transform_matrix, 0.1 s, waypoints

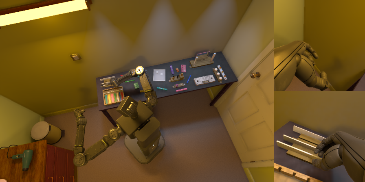R 614 -102 69, 22 32 -92, 82 -58 -1, 13, tips 12 27 104, 20 52 106, 5 53 105, -9 34 55, -18 33 50. L 501 303 222, 49 -59 -64, -77 -64 0, 24, tips 13 -14 91, 13 -65 92, 5 -36 62, -8 -34 55, -18 -33 50. Base. Camera -323 172 1586, 39 -25 -89, -66 -74 -8
right matrix: 0.536 0.815 0.218 0.614 0.752 -0.579 0.316 -0.102 0.384 -0.005 -0.923 0.069; gripper: 0.013; thumb: 0.012 0.027 0.104; index: 0.020 0.052 0.106; middle: 0.005 0.053 0.105; ring: -0.009 0.034 0.055; little: -0.018 0.033 0.050
left matrix: 0.413 -0.767 0.491 0.501 -0.490 -0.641 -0.591 0.303 0.768 0.004 -0.641 0.222; gripper: 0.024; thumb: 0.013 -0.014 0.091; index: 0.013 -0.065 0.092; middle: 0.005 -0.036 0.062; ring: -0.008 -0.034 0.055; little: -0.018 -0.033 0.050
base: 0.000 0.000 0.000

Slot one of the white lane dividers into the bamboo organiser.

right matrix: 0.494 0.850 0.184 0.703 0.795 -0.527 0.298 -0.119 0.351 -0.001 -0.936 0.072; gripper: 0.014; thumb: 0.013 0.026 0.105; little: -0.018 0.033 0.049
left matrix: 0.412 -0.769 0.488 0.501 -0.488 -0.639 -0.595 0.303 0.769 0.007 -0.639 0.222; ring: -0.009 -0.034 0.056
base: 0.000 0.000 0.001
